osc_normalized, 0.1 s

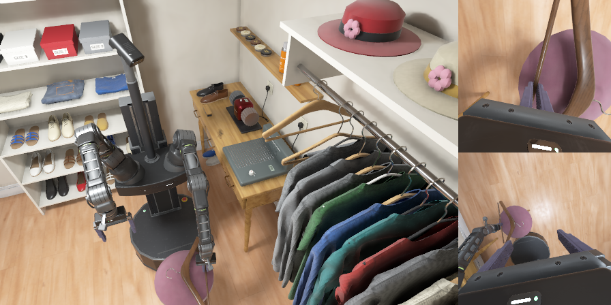R 549 -198 1068, 0 0 -100, 0 -100 0, 110. L 552 140 498, -1 -7 -100, -20 -98 7, 10. Camera 1325 21 2142, -69 24 -68, 34 94 -1

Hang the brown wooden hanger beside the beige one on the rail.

[0.000, 0.000, 0.000, 0.000, 0.000, 0.000, -1.00, -0.022, 0.035, 0.131, -0.039, 0.012, 0.042, 0.99]
